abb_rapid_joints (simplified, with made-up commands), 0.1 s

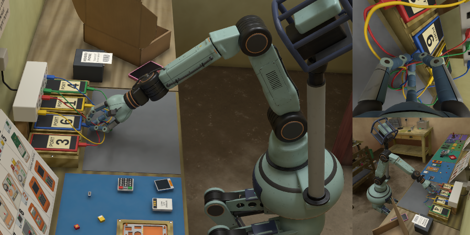R joints -5 9 105 -76 2 137, 655 52 44, 77 4 -63, 36 -85 38, 8, tips 0 -11 147, 12 7 147, -10 8 147. Torso joints 20. Base. Camera 556 1529 1227, -9 -79 -61, -99 5 9
MoveAbsJ [-5.4,9.2,105.3,-76.2,2.5,136.9], v10, fine, tool0;
g_MoveTo 8.3;
Set_thumb [0.0,-10.6,147.4];
Set_index [11.7,6.7,147.1];
Set_middle [-9.8,7.5,146.8];
Set_torso [19.9];
Set_base [0.0,0.0,0.0];

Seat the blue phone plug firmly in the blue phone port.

MoveAbsJ [-5.5,9.2,105.5,-84.8,2.5,145.6], v400, fine, tool0;
g_MoveTo 3.9;
Set_thumb [0.0,-9.7,146.8];
Set_index [11.5,7.0,146.8];
Set_middle [-5.7,3.5,146.8];
